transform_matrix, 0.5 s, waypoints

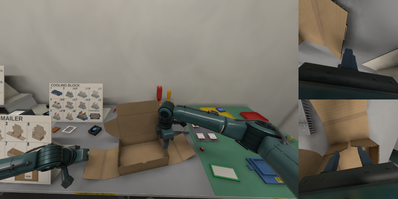R 467 -73 85, 1 -1 -100, -98 -21 -1, 52. L 402 327 38, 48 0 -87, -20 97 -11, 0. Base. Camera 119 1 546, 86 1 -50, 1 -100 0
right matrix: 0.214 -0.977 0.013 0.467 -0.977 -0.214 -0.011 -0.073 0.014 -0.011 -1.000 0.085; gripper: 0.052
left matrix: -0.852 -0.198 0.485 0.402 -0.227 0.974 -0.001 0.327 -0.472 -0.111 -0.875 0.038; gripper: 0.000
base: 0.000 0.000 0.000

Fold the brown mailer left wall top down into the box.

right matrix: 0.214 -0.977 0.005 0.463 -0.977 -0.214 -0.011 -0.074 0.011 -0.002 -1.000 0.072; gripper: 0.054
left matrix: -0.839 -0.195 0.508 0.415 -0.273 0.958 -0.084 0.275 -0.471 -0.209 -0.857 0.063
